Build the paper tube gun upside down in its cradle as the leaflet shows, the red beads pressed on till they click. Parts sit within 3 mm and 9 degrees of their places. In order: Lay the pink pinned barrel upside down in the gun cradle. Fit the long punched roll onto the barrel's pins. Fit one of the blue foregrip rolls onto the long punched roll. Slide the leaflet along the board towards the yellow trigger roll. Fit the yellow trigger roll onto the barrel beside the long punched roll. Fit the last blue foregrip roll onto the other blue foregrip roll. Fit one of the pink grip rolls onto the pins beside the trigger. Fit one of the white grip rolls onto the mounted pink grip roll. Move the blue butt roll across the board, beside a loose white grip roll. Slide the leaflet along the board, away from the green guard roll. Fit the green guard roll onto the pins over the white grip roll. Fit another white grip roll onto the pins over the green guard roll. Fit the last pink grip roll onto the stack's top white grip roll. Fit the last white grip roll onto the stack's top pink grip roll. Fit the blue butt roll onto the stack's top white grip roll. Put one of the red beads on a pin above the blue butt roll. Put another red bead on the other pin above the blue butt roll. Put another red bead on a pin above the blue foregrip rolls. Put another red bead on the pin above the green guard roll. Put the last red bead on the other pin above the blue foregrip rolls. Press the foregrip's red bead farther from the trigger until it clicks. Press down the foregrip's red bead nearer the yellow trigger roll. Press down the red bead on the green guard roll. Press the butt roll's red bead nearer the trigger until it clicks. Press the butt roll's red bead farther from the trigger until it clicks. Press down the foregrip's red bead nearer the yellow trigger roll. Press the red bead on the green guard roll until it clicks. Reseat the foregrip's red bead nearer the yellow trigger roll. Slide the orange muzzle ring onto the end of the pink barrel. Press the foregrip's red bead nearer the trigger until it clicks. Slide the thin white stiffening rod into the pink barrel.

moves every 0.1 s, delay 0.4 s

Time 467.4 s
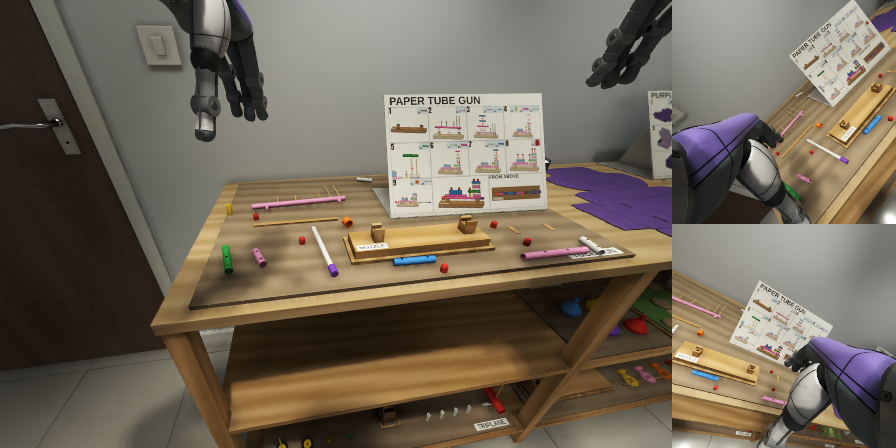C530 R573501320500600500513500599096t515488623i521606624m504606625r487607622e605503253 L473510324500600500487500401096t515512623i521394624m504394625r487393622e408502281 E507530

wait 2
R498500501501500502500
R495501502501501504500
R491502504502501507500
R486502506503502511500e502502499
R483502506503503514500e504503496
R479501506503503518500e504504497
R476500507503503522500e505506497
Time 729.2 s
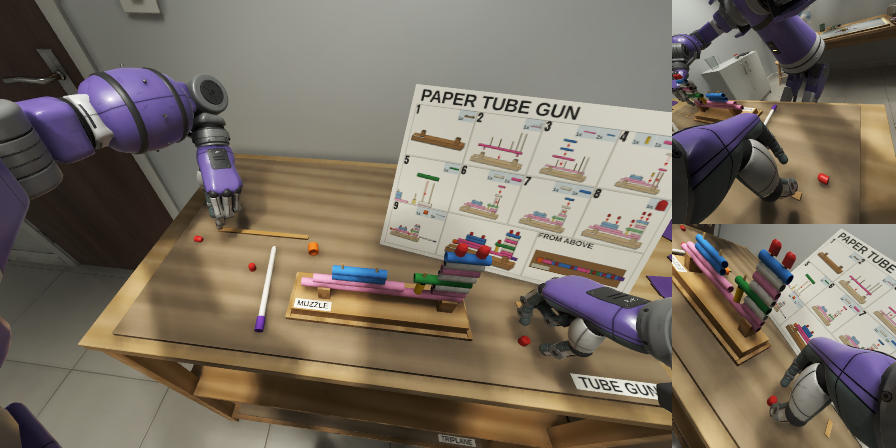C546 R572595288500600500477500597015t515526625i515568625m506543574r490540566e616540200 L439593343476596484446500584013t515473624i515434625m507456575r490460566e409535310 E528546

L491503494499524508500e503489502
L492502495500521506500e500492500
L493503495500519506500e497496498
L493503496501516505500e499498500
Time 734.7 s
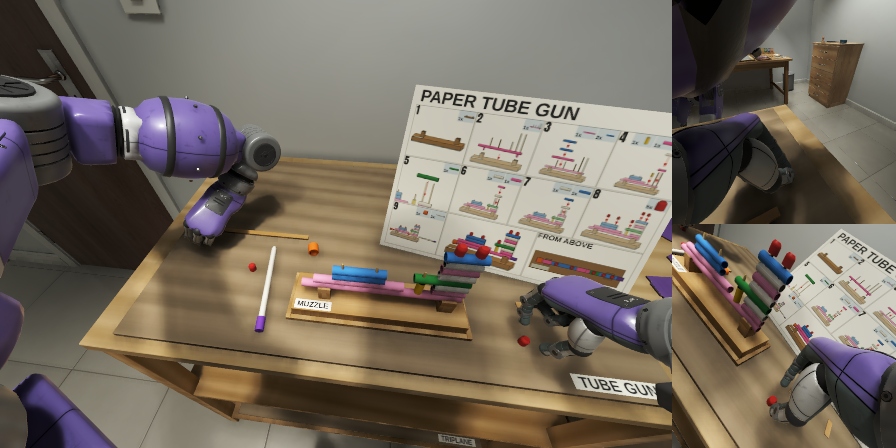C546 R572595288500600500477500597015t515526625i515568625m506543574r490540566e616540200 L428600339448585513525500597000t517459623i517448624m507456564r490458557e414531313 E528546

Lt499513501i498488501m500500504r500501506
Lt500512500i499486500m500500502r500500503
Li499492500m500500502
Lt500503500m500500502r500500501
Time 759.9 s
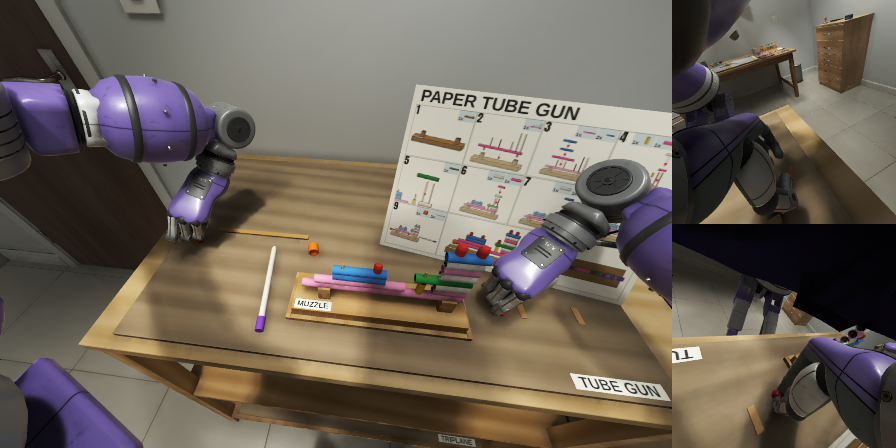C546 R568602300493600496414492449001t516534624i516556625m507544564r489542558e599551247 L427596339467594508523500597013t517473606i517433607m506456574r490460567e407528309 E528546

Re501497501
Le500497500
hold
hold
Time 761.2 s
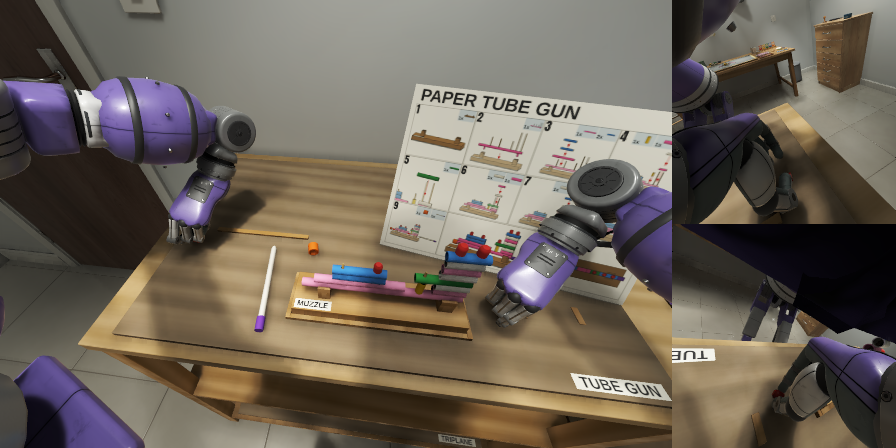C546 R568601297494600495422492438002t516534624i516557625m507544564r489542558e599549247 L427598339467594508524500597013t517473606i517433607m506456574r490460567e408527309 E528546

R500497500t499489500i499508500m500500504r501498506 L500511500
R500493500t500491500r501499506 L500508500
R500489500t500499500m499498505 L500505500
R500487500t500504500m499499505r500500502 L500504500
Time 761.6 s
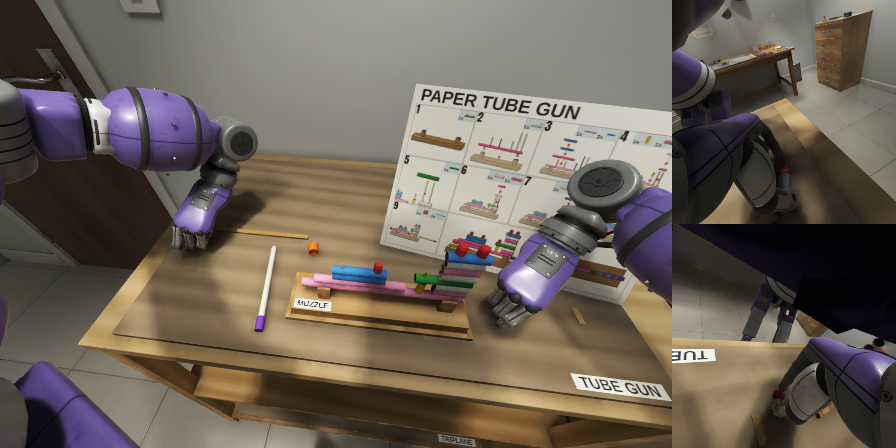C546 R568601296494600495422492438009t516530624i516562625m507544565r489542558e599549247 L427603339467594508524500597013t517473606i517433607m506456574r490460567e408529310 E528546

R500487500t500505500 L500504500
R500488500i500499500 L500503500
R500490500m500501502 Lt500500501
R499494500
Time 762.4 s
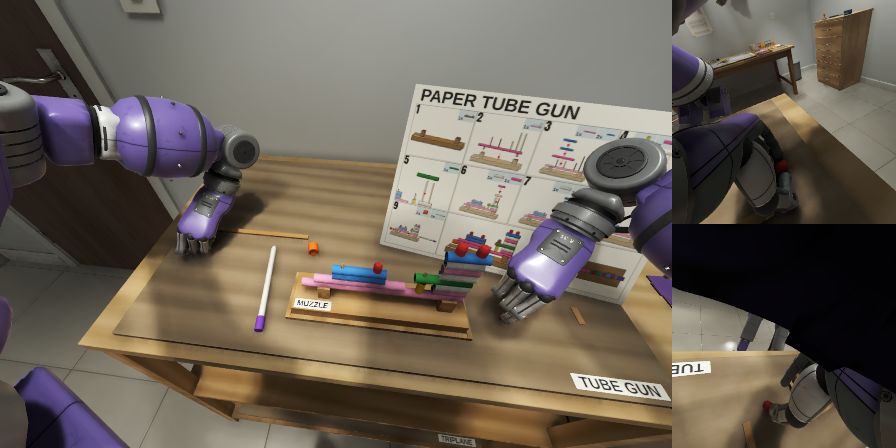C546 R568593296494600495422492438016t515525624i515568625m506543574r490540565e600546246 L427606339467594508524500597013t517472606i518433607m506456574r490460567e409530311 E528546

hold
Rt500497501i500505501 Li499500501
Rt499485502i499518502
Rt500472501i500529500 Lt499502501
Rt500469498i500529497 Lt499502501
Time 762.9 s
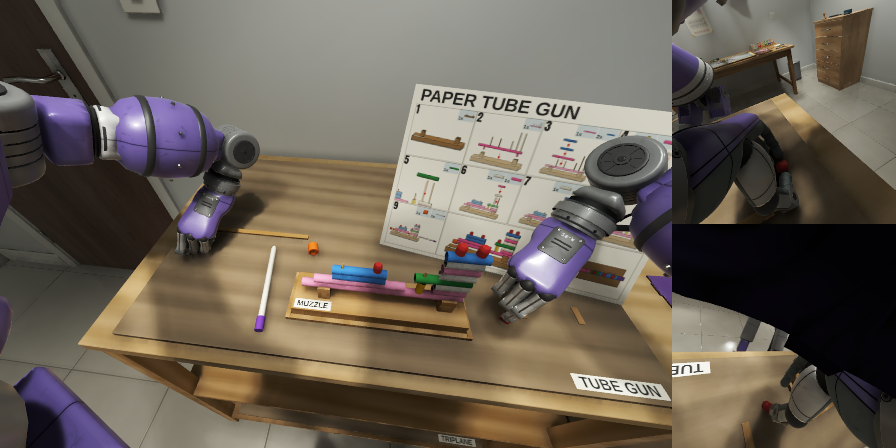C546 R568593296494600495422492438016t515525624i515568625m506544574r490540566e600546247 L427606339467594509524500597012t518472606i518433607m506456574r490460567e409530311 E528546

Rt501478497i501519497
Rt500489497
Rt500496499
hold
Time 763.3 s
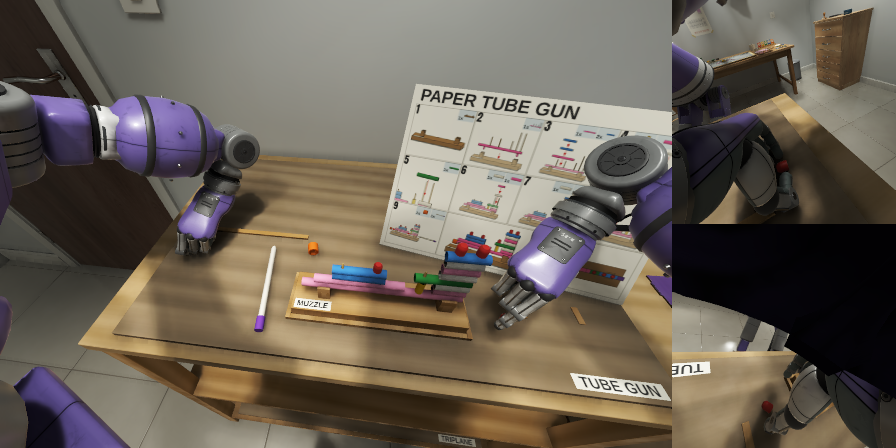C546 R568593296494600495422492438049t515504626i515593627m506544575r490540566e600546247 L427606339467594509524500597012t518472606i517434608m506456574r490460567e409530311 E528546

R500500500500501500500t500502501i500497501 Lt499499501i500503501
R500499500500507499500t500508501i500492501 Lt500496500i501505500
R501499500500514498500t500511501i500488501 L499502500i501505500
R501499500499520498500t500513501i500491500 Lt500496500i501505500
R502499500499524498500i500495497 Li500505500
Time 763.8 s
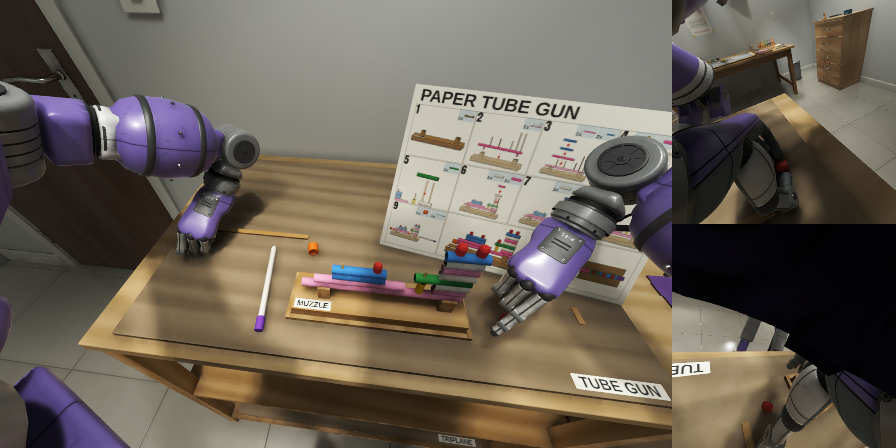C546 R568593296494600495422492438071t515488623i515604624m506544575r490540566e600546247 L427606339467594509524500597012t518472606i517434608m506456574r490460567e409530311 E528546

R502499500498528497500i500493489e513497479 Lt499498500i500505500
R503498500498529497500t500501497i501489482 Lt499497500i500505500
R502498500498529497500t500505492i501490485 Lt500499500i500501500
R502500500498530498500t500510485i501490493 Lt500499499i500502499m500500499r500500499
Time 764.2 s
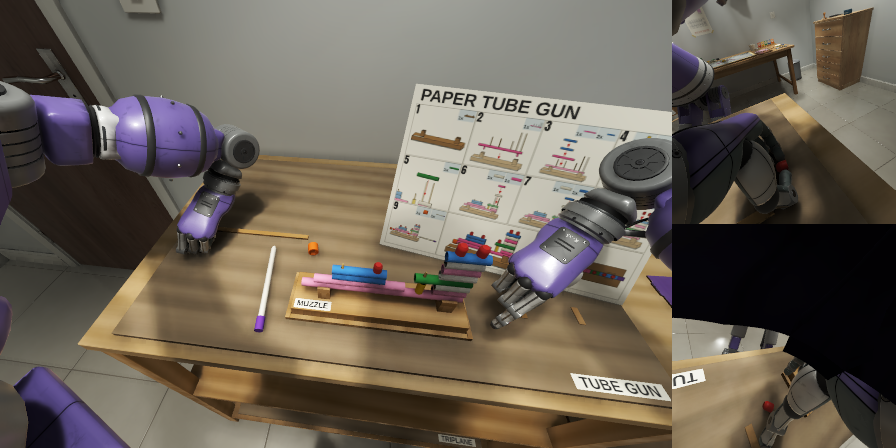C546 R568593296495600496412493452053t515499626i515591626m506544575r490540566e603547243 L427606339467594509524500597007t518469606i518439608m506456574r490460567e409530310 E528546

R502500501498530498500t501510484i501490498 Lt500497498i500503498m500500497r500500497
R502500500498530499500t500510490i500495500 Lt500498499
R502500500499530499500t501510496i500495500e510495474 Lt500497499i501504499m500500497r500500497
R502500500499530500500t501510498 Lm500500497r500500497
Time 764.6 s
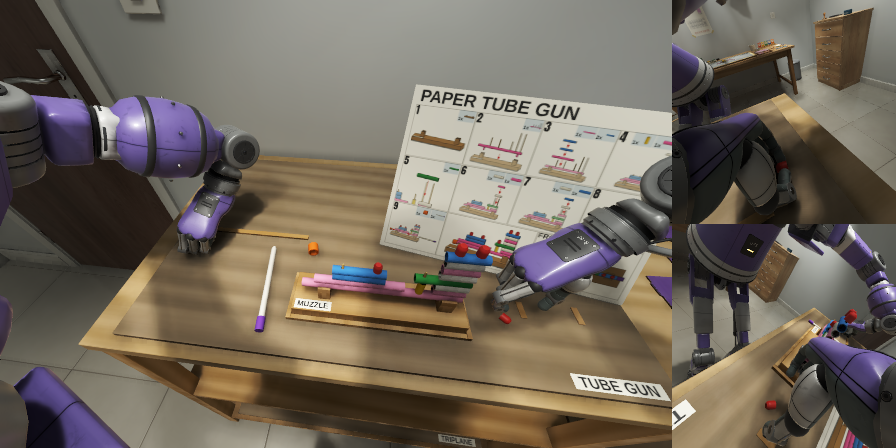C546 R569593296498600494400497491040t516506622i516578609m506544575r490540566e608546234 L427607339467594508524500597003t518467606i518443608m506456574r490460567e409530311 E528546

R501501500499530500500t500500499i500498499m500500499r500500499
R500502500499530500500t500500499i501496498m500500497r500500497 Lm500500497r500500497
R501502500500530500500i500499500m500499500r499500500 L500500500
R501501500500531500500t501503500m500500501r500500501 L500499500m500500497r500499497
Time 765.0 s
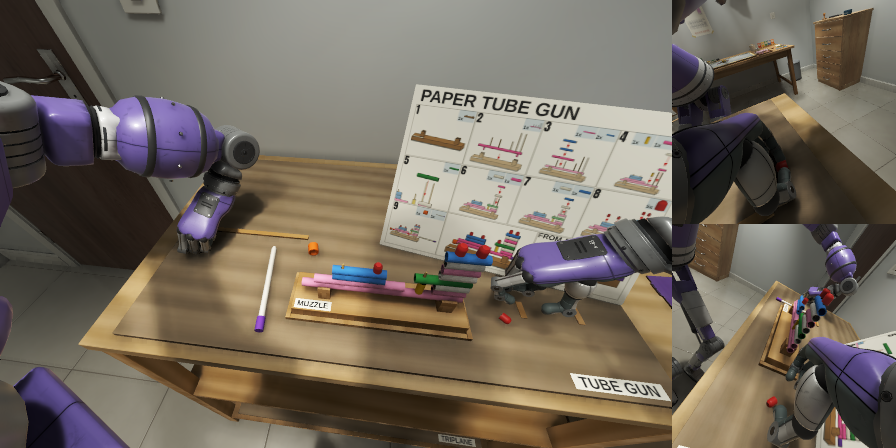C546 R570592296497600493408500538020t517522607i517568608m506544575r490540566e613545221 L427607339467594508524500597002t518466606i519443607m507456571r490460563e409530311 E528546

R501501500500531500500t501504500 L500498500
R500502500500530500500t500501500i500498500e503494486 L500496500t500499499i500503498m500499498r500499499
R500503499500530501500t500503499i501496498m500500497r500500497 L500494500m500500501r500499501
R500502500500530501500t499500500i500499500m500500501r499500500 L500494500r500500502
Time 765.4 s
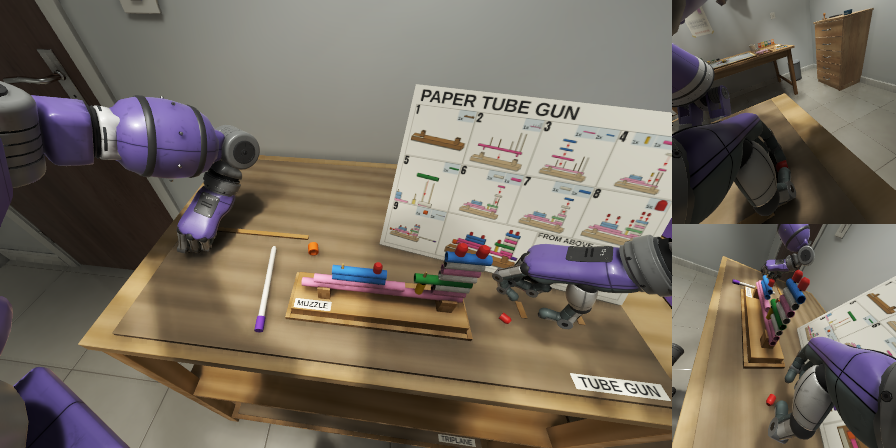C546 R570593296494600494428500570017t517523606i518566607m506544573r490540565e615544215 L427607339467594508524500597001t518466606i519443608m507456567r490460560e409530311 E528546

R501502500500530500500t500501501i500502501m500500501r500500501 L500495500m500500502
R500503500500531500500 L500495500
R500504500500531500500
R499505500500531500500
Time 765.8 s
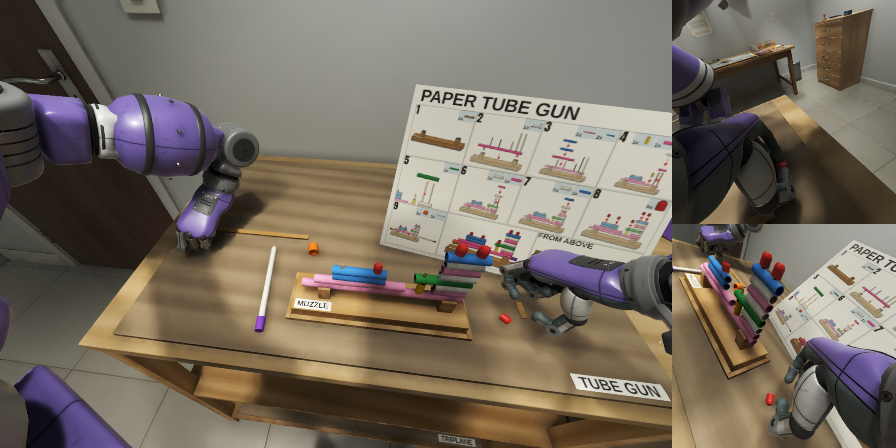C546 R570594296492600497464500593013t517526606i518565607m506544573r490540565e616542209 L427605339467594508524500597002t518466606i518443608m507456565r490458558e409530310 E528546

R499506501500530500500
R498508501500530500500
R497508500500529499500e493513523
R497508500500528499500e492512524
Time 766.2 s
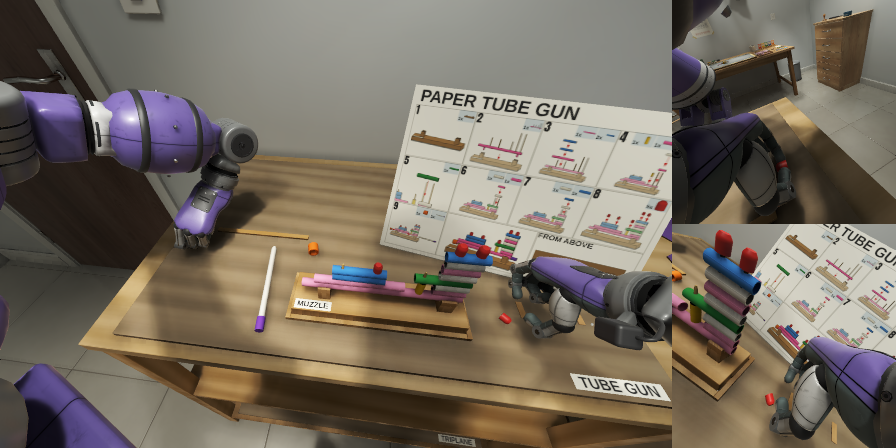C546 R570595296491600500507500600013t517527607i518566608m506544574r490540566e615545209 L427603339467594508524500597002t518466606i518443608m507456567r490459560e408529310 E528546

R498507500500525500500e491512522
R498507500500521500500e491511519
R498505500500516500500
R499504500500512499500
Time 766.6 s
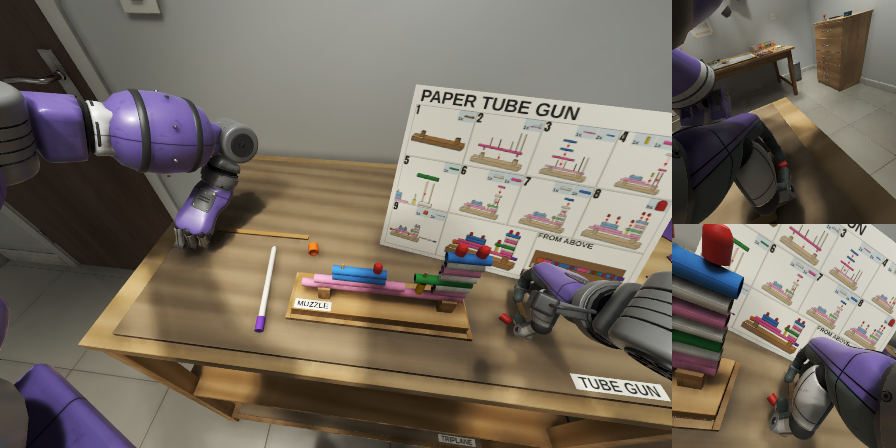C546 R570598296492600504547500588013t517527607i518566608m506544574r490540566e613551216 L427603339467594508524500597002t518466606i518443608m507456567r490459560e408529310 E528546

R499502500500507500500
R500501500
hold
hold
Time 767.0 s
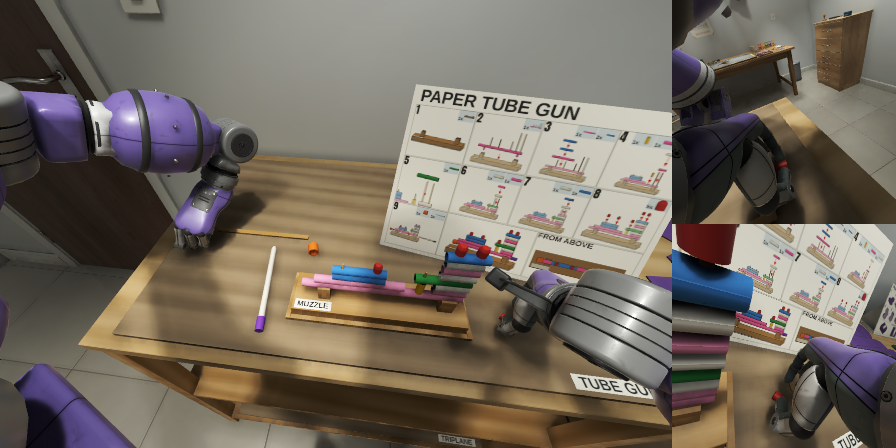C546 R569600297494600507572500570013t517527607i518566608m506544574r490540566e609555224 L427603339467594508524500597002t518466606i518443608m507456567r490459560e408529310 E528546

R500503500499500499500 L504491499499500497500
R500507500499499499500 L509481497499499494500
R500508500 L514473495498498490500
R501508500 L518471493497498488500e492491494
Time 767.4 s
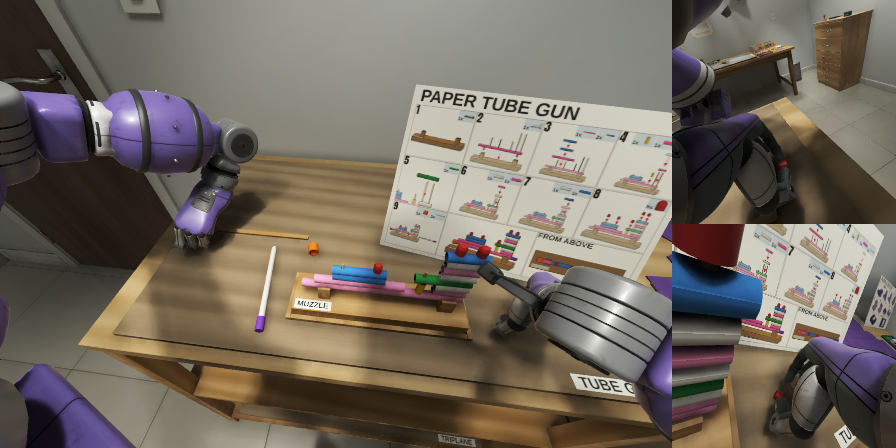C546 R569601297494600507576500565013t517527607i518566608m506544574r490540566e608556225 L427603339467594508524500597002t518466606i518443608m507456567r490459560e408529310 E528546

R500507500 L523472492496498486500e494489496
R500506500 L527475491496498485500e496492496
R500505500 L528479490496498484500t500499500i501504498
R500504500 L528481490496498484500
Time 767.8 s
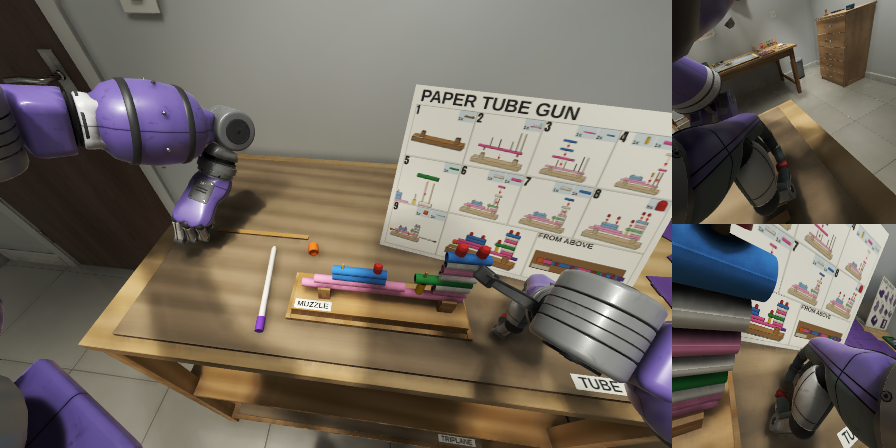C546 R569603297495600506575500566013t517527607i518566608m506544574r490540566e608557225 L430597337474596507523499597002t518466606i518443608m507456567r490459560e406528308 E528546

R500504500 L529482490496498484500m500500499r500500499
R500503500 L530482490497498484500t500497499i501504498
R500502500 L530483490497498483500t500497498m500500498r500499498
L530483490497498483500
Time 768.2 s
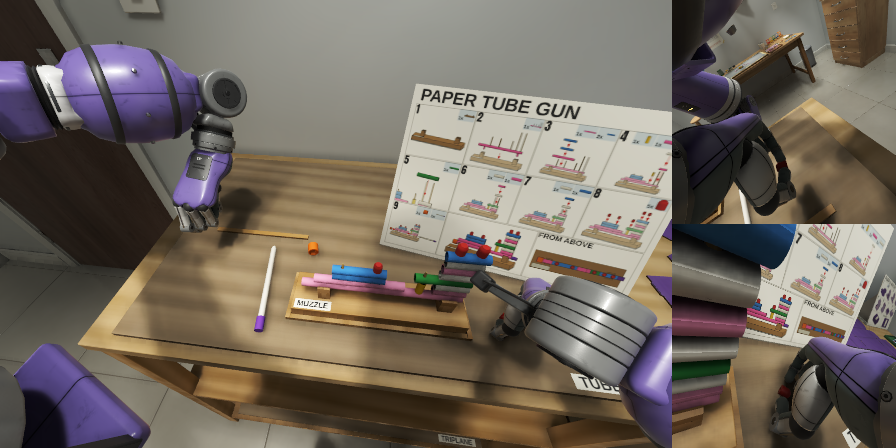C546 R569605297495600506575500566013t517527607i518566608m506544574r490540566e608558225 L441586334495600501520500598002t518466606i518443608m507456567r490459560e404524306 E528546

L530484489497499483500i500504498
Ri499500500 L531485489497498483500t500498499
L531487489497498483500e499499498
L532489489497498483500e500499499
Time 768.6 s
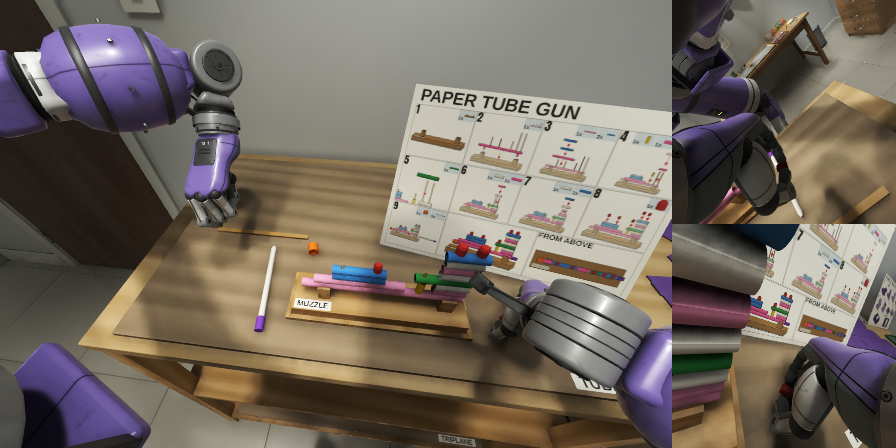C546 R569606297495600506575500566013t517527607i518566608m506544574r490540566e607559225 L455579329518598497518500598002t518467607i519444608m507456566r490458559e403524305 E528546

L533491489497498483500
L533493488497498483500
L533494488498498483500
L533495488498498484500
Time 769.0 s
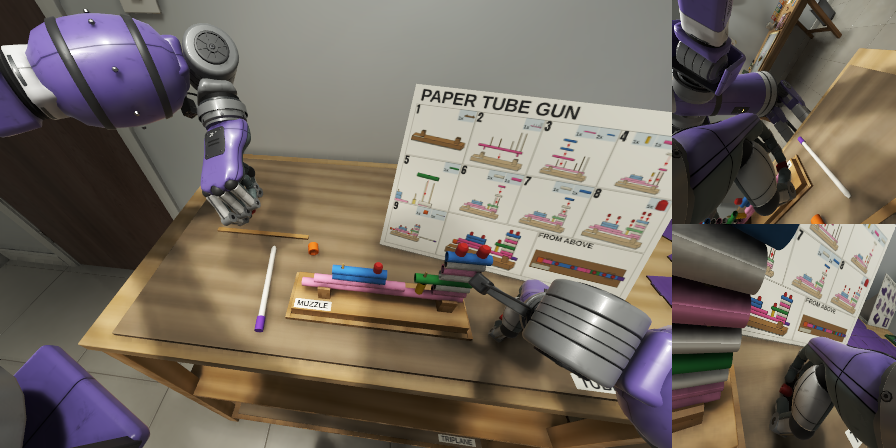C546 R569607297495600506575500566013t517527607i517566608m506544574r490540566e608559225 L469572325541591494515500599002t518466607i519444608m507456565r490458558e402524304 E528546

L534495488498497483500e502501503
L535495487498497483500
L534496487499498484500
L535498487499498484500
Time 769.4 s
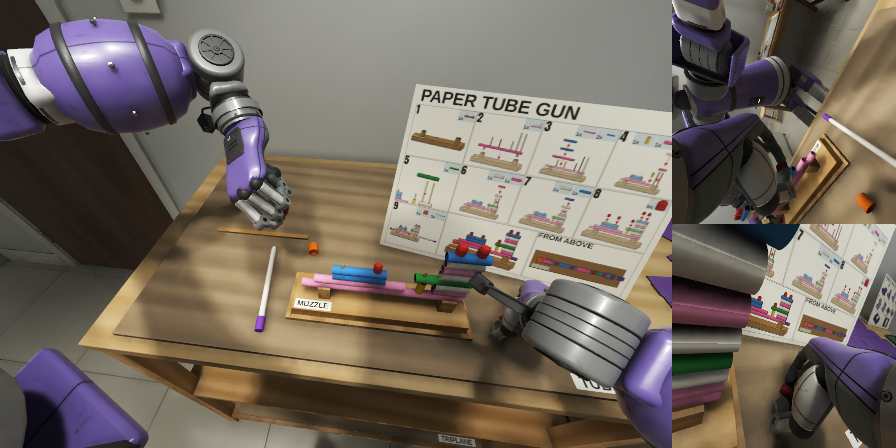C546 R569606297495600506575500566013t517527606i517566608m506544574r490540566e607559225 L483568320561579493512500599002t518466607i519444608m507456565r490458558e402525305 E528546

Rt500500499 L534499488499498486500e506514505
L534501487499498487500e509518507
L535504486499498488500e512523508
Rt500500501 L535505486499498490500e513523508
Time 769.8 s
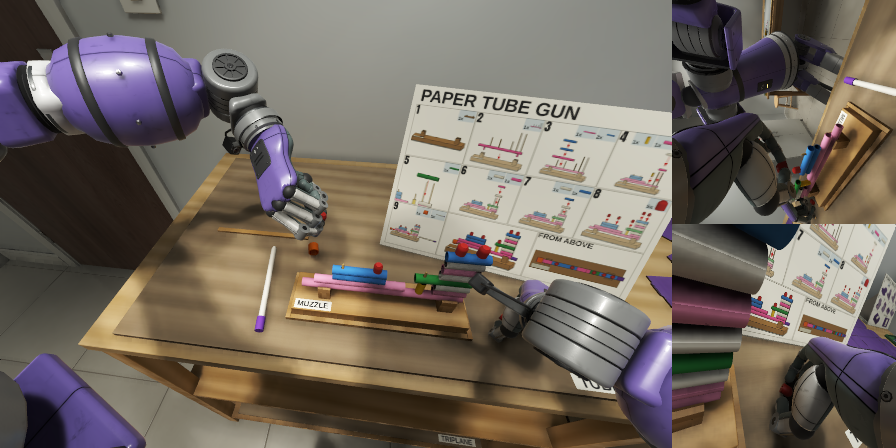C546 R569607297495600506575500566013t517527606i517566608m506544574r490540566e607559225 L498566314578562493509500600002t518466607i519444608m507456565r490458558e403526306 E528546

Ri499501501 L535508485499498491500e517524509
L535510485499498491500e518525508
L532512487500499492500e519527507
L528513489500499494500e518528504
